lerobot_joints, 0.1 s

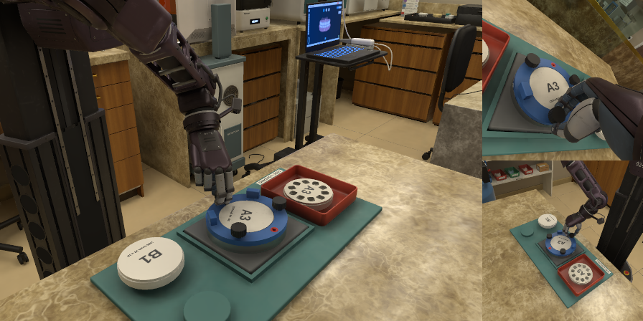R joints 92 28 -134 115 48 -81 150, 438 -155 65, -2 1 -100, 68 -73 -2, 17, tips 10 24 104, 20 56 106, 5 52 105, -8 35 48, -18 34 44. Torso joints 775. Base. Camera 699 -678 427, -34 82 -45, 92 39 0
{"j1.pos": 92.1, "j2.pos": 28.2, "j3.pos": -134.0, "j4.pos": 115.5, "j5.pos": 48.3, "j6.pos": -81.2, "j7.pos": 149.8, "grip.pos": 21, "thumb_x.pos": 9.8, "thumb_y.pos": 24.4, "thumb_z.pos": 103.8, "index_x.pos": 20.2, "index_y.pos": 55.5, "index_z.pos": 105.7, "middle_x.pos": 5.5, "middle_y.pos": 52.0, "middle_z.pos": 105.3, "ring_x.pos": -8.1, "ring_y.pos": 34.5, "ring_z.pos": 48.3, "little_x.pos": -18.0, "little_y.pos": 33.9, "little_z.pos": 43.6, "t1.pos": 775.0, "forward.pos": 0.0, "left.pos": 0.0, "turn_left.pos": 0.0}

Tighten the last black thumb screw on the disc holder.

{"j1.pos": 93.4, "j2.pos": 20.6, "j3.pos": -134.8, "j4.pos": 105.4, "j5.pos": 68.9, "j6.pos": -82.4, "j7.pos": 165.8, "grip.pos": 4, "thumb_x.pos": 17.8, "thumb_y.pos": 34.4, "thumb_z.pos": 101.8, "index_x.pos": 18.2, "index_y.pos": 46.5, "index_z.pos": 103.7, "middle_x.pos": 5.5, "middle_y.pos": 50.0, "middle_z.pos": 104.3, "ring_x.pos": -8.2, "ring_y.pos": 34.7, "ring_z.pos": 48.1, "little_x.pos": -17.8, "little_y.pos": 34.2, "little_z.pos": 44.1, "t1.pos": 777.1, "forward.pos": 0.0, "left.pos": 0.2, "turn_left.pos": 0.0}
